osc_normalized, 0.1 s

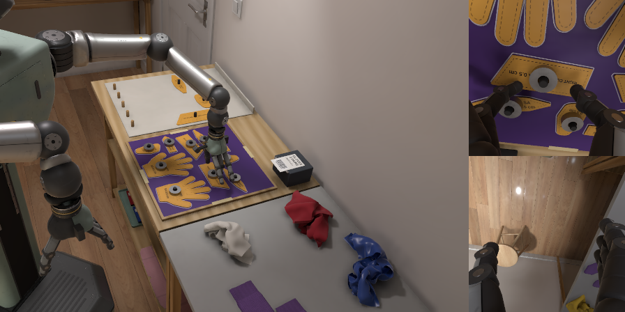R 491 -301 338, 0 0 -100, 50 87 0, 126, tips 0 -75 145, 23 74 147, 0 74 147, -23 74 147. L 566 425 59, 0 0 -100, -78 62 0, 62, tips 0 40 145, 23 -102 130, 0 -40 146, -23 -102 130. Base. Camera 972 -829 1197, -20 75 -63, 94 33 10

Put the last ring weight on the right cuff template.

[0.002, -0.003, -0.001, 0.000, 0.000, 0.000, -1.00, 0.000, 0.000, 0.000, 0.000, 0.000, 0.000, 0.000, 0.000, 0.000, 0.000, 0.000, 0.000, -0.102, 0.079, 0.043, 0.000, 0.000, 0.000, -0.33, 0.000, 0.022, 0.000, 0.000, 0.000, 0.000, 0.000, -0.023, 0.000, 0.000, 0.000, 0.000, 0.000, 0.000, 0.000]
